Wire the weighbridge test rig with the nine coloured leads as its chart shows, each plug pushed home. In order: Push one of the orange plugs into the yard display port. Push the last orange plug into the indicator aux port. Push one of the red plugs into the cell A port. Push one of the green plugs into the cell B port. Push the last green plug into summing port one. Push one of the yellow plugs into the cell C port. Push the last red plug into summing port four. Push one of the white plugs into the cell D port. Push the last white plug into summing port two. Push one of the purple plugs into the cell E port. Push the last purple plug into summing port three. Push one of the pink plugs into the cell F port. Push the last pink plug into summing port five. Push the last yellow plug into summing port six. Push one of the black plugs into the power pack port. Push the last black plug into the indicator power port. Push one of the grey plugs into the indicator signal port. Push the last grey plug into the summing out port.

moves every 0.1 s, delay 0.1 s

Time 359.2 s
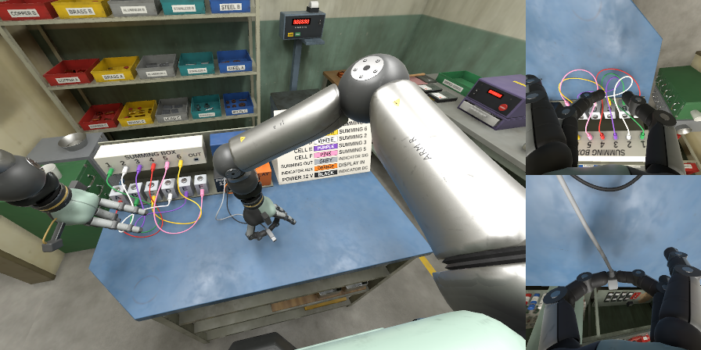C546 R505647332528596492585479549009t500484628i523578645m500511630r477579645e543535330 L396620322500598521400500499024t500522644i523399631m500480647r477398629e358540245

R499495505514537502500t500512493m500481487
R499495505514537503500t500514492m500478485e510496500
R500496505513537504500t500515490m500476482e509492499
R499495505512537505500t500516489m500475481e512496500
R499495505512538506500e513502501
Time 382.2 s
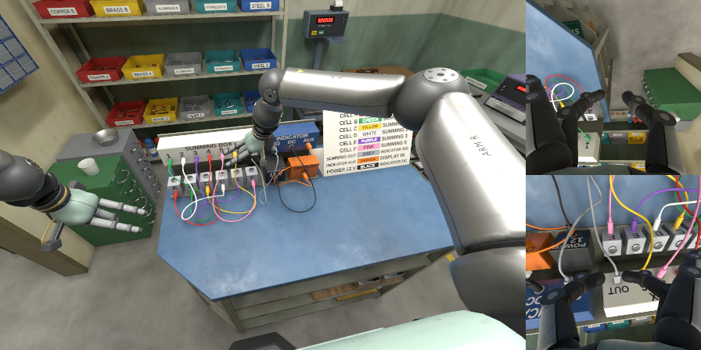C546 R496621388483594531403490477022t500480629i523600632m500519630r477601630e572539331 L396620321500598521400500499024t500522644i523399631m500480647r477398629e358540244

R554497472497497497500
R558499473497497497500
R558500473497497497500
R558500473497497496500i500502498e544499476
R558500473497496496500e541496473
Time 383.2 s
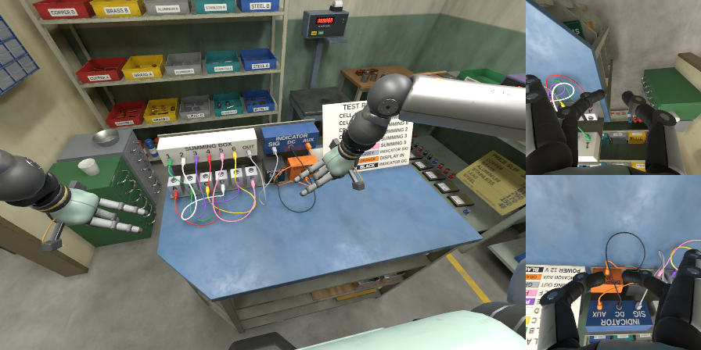C546 R554619359491597522406499466022t500480629i523599633m500519630r477601630e620538304 L395620322500598521400500499024t500522644i523399631m500480647r477398629e358540245

R518499491i500503497
R506500497499500499500
hold
hold
hold
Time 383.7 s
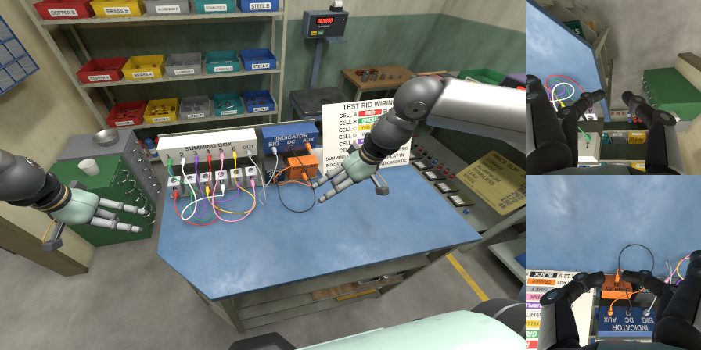C546 R564619354492598519407500464022t500480629i523602629m500519630r477601630e626538297 L395620322500598521400500499024t500522644i523399631m500480647r477398629e358540245

R500499498
hold
hold
hold
hold
hold
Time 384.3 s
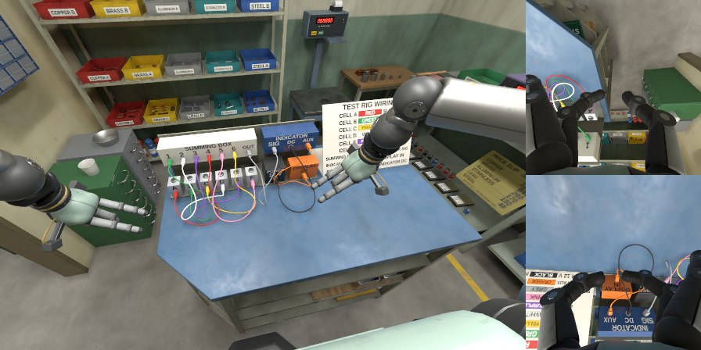C546 R564619354492598519407500464022t500480629i523602629m500519630r477601630e626538297 L395620322500598521400500499024t500522644i523399631m500480647r477398629e358540245

R500499500
hold
hold
Rt500499500m500501500 L503499499t500501500m500499500
Rt500496500m500504500 L515500498502499500500t500504500m500495500
Rt500492500m500507500 L529501497503498501500t500508500m500492500
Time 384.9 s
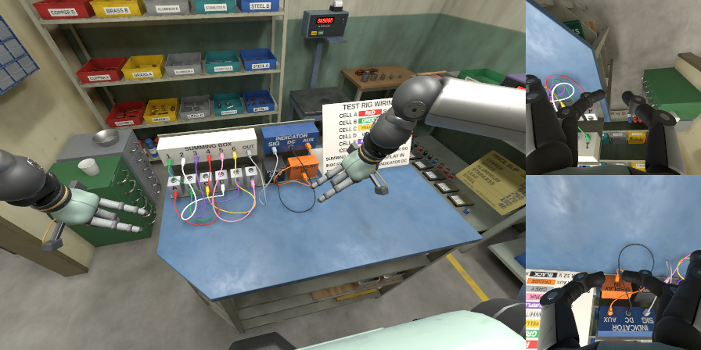C546 R564619355492598519407500464022t500480629i523602629m500519630r477601630e626538297 L396620322500598521400500499025t500522644i523399631m500480647r477398629e358540245

Rt500490500m500510500 L540501496504497501500t500510500m500490500
Rt500488502m500511502 L547501497504496500500t500512500m500489500e512485528
Rt500488507m500512507 L551502496505496500500t500512500m500488500e518480535
Rt500487511m500511510 L553502496505496501500t500513500m500488500
Rt500488514m500508512 L553502495505496500500t500513500m500488500
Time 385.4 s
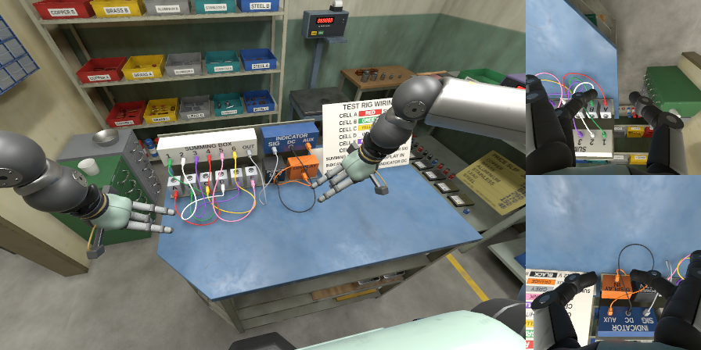C546 R564619355493598519407500464047t500467631i523602629m500532633r477601630e626538297 L417621321497596528400499492050t500535645i523399631m500467647r477398629e363534258

Rt500488510m500510509 L554502495505496500500t500513500m500488500e538479550
Rt500488506m500512506 L551502495505497500500t500513500m500488500e546476549
Rt500488502m500513503 L548501496505497500500t500513500m500488500e550476544
Rt500488500m500512501 L543502496504497499500t500512500m500489500e552480537
Rm500508500 L534501496503497500500t500508500e544486528
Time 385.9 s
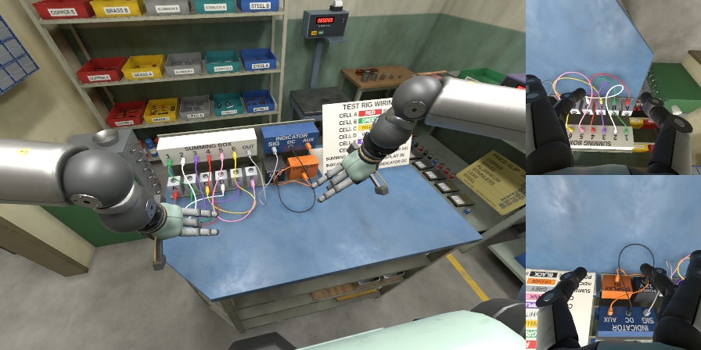C546 R564619355492598519407500464084t500448645i523602629m500550646r477601630e626537297 L446623319494593537401499486086t500552645i523399631m500449647r477398629e385524284

Rm500505500 L518500496502499500500e525495515
L505500498
Rt500499500
R498499498
hold
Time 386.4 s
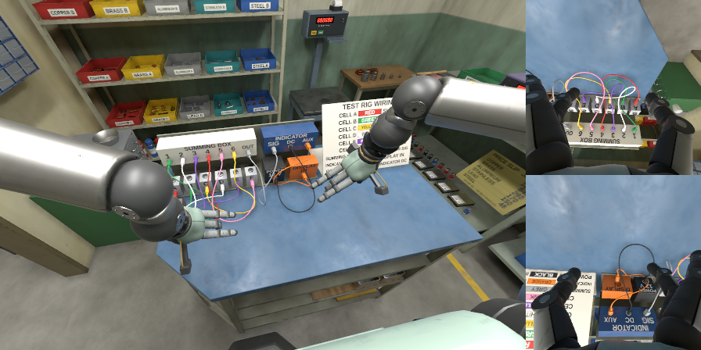C546 R563619355492598519407500464100t500441645i523602629m500558647r477601630e625537297 L455623319493591540401499483100t500559645i523399631m500442647r477398629e397520292

hold
L500499499
R500499498 L498499499
hold
hold
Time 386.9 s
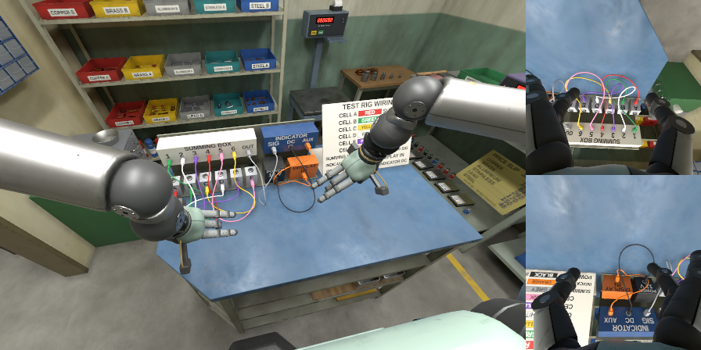C546 R564619354492598519407500464102t500440645i523602629m500559647r477601630e626538297 L455623319493591540401499483101t500560645i523399631m500442647r477398629e397520291

hold
hold
hold
hold
hold
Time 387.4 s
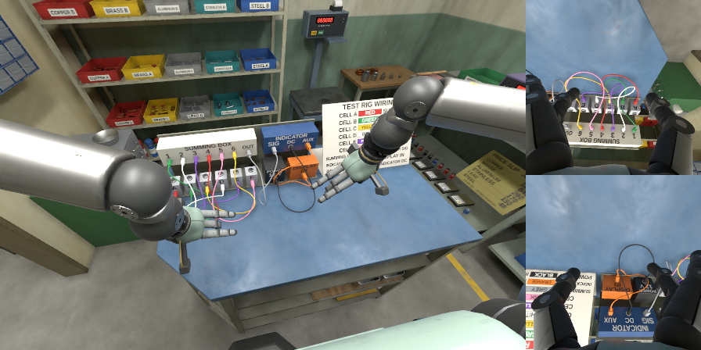C546 R564619354492598519407500464102t500440645i523602629m500559647r477601630e626538297 L454623319493591540401499483101t500560645i523399631m500442647r477398629e397520291

hold
hold
hold
hold
hold
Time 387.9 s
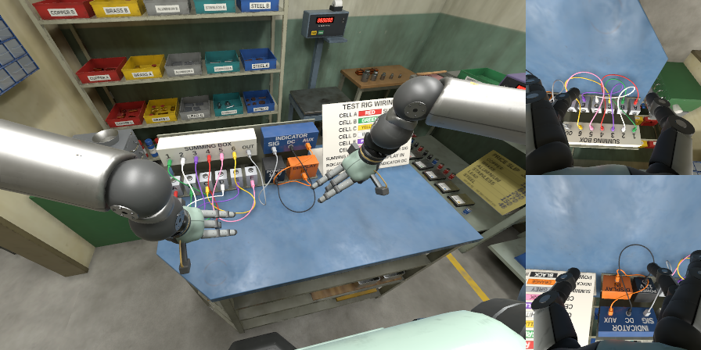C546 R564619354492598519407500464102t500440645i523602629m500559647r477601630e626538297 L454623319493591540401499483101t500560645i523399631m500442647r477398629e397520291

done
